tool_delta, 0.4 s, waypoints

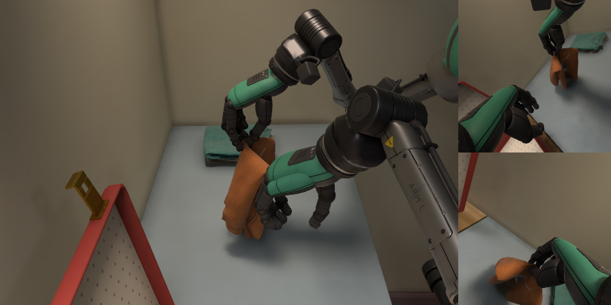R 10 427 723, -6 100 0, -100 -6 7, 0, tips 17 45 121, 23 58 126, 5 56 125, -13 51 122, -27 53 109. L 77 427 516, 5 100 8, 88 -1 -48, 29, tips 15 -25 124, 21 -69 125, 4 -69 125, -13 -69 122, -27 -71 109. Base. Camera 630, -3 53 85, 100 5 0

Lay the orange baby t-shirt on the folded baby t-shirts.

R494504478507500499500t502523488i497481492m500493497r500500499l500501500 L500500500t500500500i500499500m500499500r500500500l500500500 B500500500
